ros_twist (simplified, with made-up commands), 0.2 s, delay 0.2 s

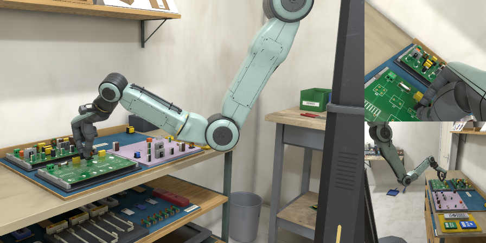R 648 220 80, 7 -2 -100, 97 -22 8, 0, tips 19 45 148, 22 66 150, 8 54 76, -13 51 68. Base. Camera -158 1022 418, 47 -86 -21, -87 -49 1

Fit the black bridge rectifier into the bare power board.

twist: {linear: {x: 0.000, y: -0.001, z: -0.024}, angular: {x: 0.00, y: 0.00, z: -0.32}}
gripper: {position: 0.000}
thumb: {thumb_x: 0.000, thumb_y: 0.000, thumb_z: 0.000}
index: {index_x: 0.000, index_y: 0.000, index_z: 0.000}
middle: {middle_x: 0.000, middle_y: 0.000, middle_z: 0.000}
ring: {ring_x: 0.000, ring_y: 0.000, ring_z: 0.000}
cmd_vel: {linear: {x: 0.000, y: 0.000}, angular: {z: 0.00}}
